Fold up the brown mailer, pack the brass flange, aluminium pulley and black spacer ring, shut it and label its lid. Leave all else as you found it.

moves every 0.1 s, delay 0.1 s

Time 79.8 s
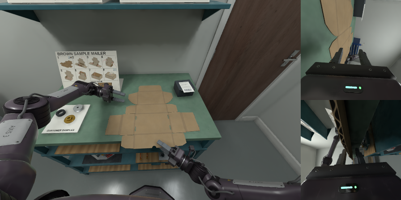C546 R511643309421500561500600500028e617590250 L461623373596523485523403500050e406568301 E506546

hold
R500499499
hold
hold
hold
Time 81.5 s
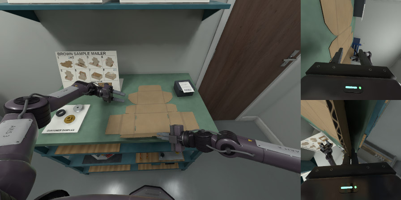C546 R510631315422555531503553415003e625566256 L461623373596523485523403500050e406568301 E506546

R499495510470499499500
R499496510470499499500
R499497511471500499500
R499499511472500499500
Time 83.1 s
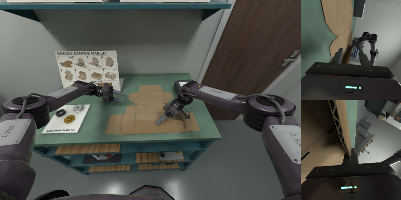C546 R510633331425546452502430429003e585563296 L461623372596523485523403500050e406568301 E506546

hold
R501500497
hold
hold
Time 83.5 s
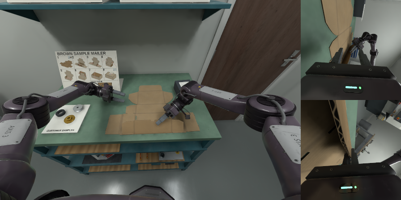C546 R510633331425546452502430429003e586563295 L461623372596523485523403501050e406568300 E506546

R501500497
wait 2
R501498493509500501500
R501495489520500501500
R502494488525500502500
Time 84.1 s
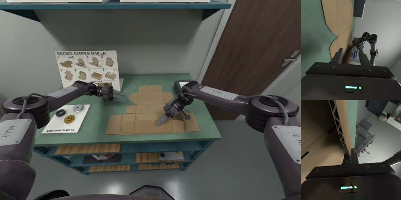C546 R510632329425550457503437422003e595563290 L461623372596522485523403501050e406568300 E506546

R502494488524500502500
R503492488523500505500
R504489489523501508500e533501471
R506485489522502511500
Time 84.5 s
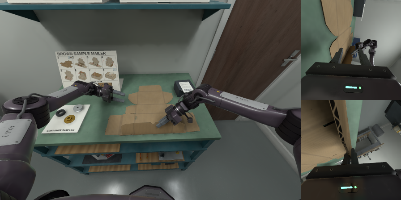C546 R511629325422559480505474403003e610564278 L461623373596523485523403501050e406568301 E506546

R508483489521502513500
R509484489521503513500 L501499498
R508486490519504513500 L503499498
R505491494511503508500 L514502495500499500500
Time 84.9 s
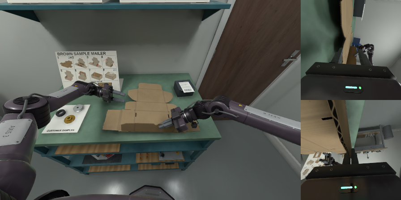C546 R514622321412548501502507400003e622565262 L461623373596523485523403500050e406568301 E506546

R502497498504501504500 L526504493
L531506493
L533506494
R500499499 L533507495
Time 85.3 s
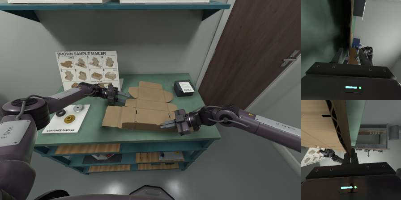C546 R514621320411546504501511401003e623566260 L474626370596522486523403501050e406570300 E506546

L531506495
L519503496
hold
hold
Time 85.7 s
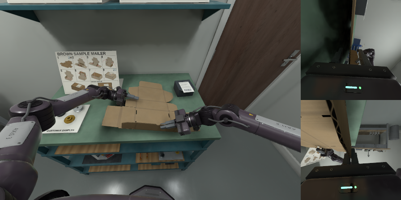C546 R514621320411546504501511401003e623566260 L482628369596523486523403501050e407572301 E506546

hold
hold
hold
L500498498
L500498497
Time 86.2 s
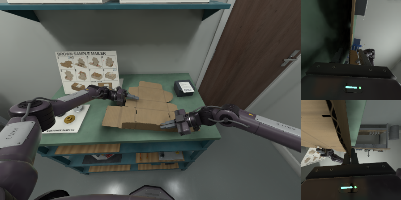C546 R514621320411546504501511401003e623566260 L482628369596523486523403501050e407572301 E506546

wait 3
L500499499500500500460
L500499499500500500460
L500499499500500500460
hold
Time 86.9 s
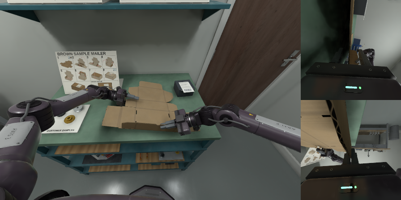C546 R514621320411546504501511401003e623566260 L482627369596523486523403501043e407572300 E506546

L500499498
L500499498500500500464
hold
hold
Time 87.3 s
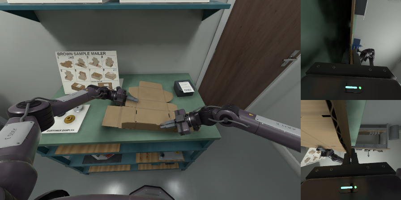C546 R514621320411546504501511401003e623566259 L482627369596523486523403501010e406572300 E506546

hold
hold
hold
hold
L501497498505501500500
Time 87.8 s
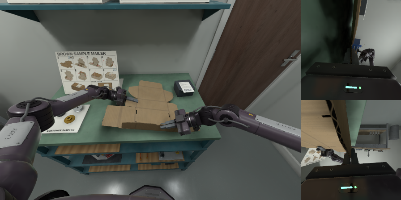C546 R514621320411545504501511401003e623566259 L482627369596522486523403501002e406572300 E506546

L502493498514503500500
L503490498520504501500
L503489497522505501500
L503490496523505501500
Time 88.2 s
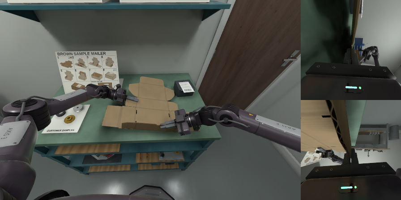C546 R514621320411546504501511401003e623566259 L483624368596526487523406475002e403568300 E506546

L502491495523505501500
L502491494523505501500
L502492493523506501500
R499500499500500500500 L502495492524506501500
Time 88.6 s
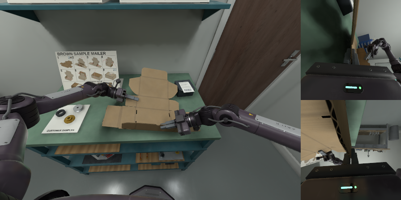C546 R514621320411546504501511401003e623566260 L484621367595531489521418447002e399562297 E506546

R497503499500500498500 L500499492523505499500
R496505499500500497500 L498504491523505497500e496499498
R495506499501500496500 L497508490523505496500e496501496
R495506499501500495500 L497509490523504495500e496505495
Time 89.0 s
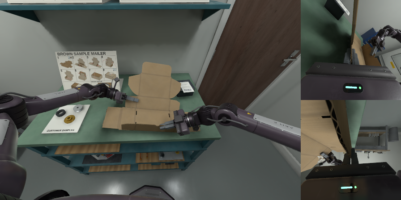C546 R513623320414550504502510401003e622566262 L483621364595530494514441421002e395561294 E506546

R495507499501500494500 L497510489523504495500
R495507499501500494500 L497511489523503495500
R496507499501499494500 L498513489523502495500
R497506500501499495500 L498512489523502496500
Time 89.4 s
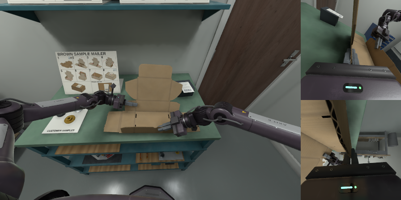C546 R511628320420560504503510401003e620565266 L481627359598522500506475403002e393565291 E506546

R497506499501500495500 L499512488523501496500
R497504499501500496500 L500509490518501497500
hold
L502500498502500500500
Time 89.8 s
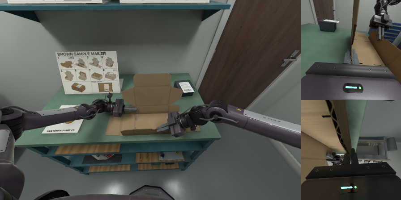C546 R510630320423564504504510401003e619565268 L481631356598517504504500400002e392568290 E506546

hold
hold
hold
R500500500500500500525
hold
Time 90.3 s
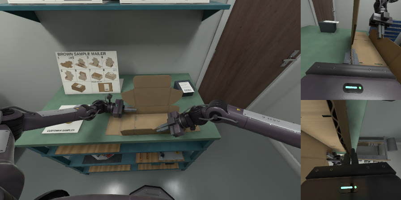C546 R510630320423564504504510401003e618565268 L481631356598517504504500400002e392568290 E506546

hold
hold
hold
hold
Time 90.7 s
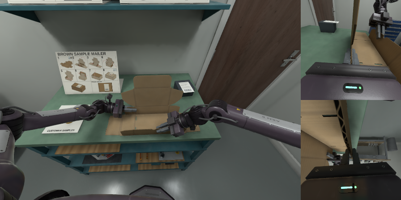C546 R510630320423564504504510401024e618565268 L481631356598517504504500400002e392568290 E506546

L501499499500500500500
hold
R502501496507500500500
R505503491518500501500
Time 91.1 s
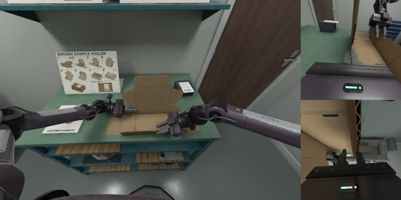C546 R510630320423564506504515401028e619565267 L481631356598517504504499400002e392568289 E506546

R509504488524500501500
R512503489524500501500
R520504494518500501500
R533505500
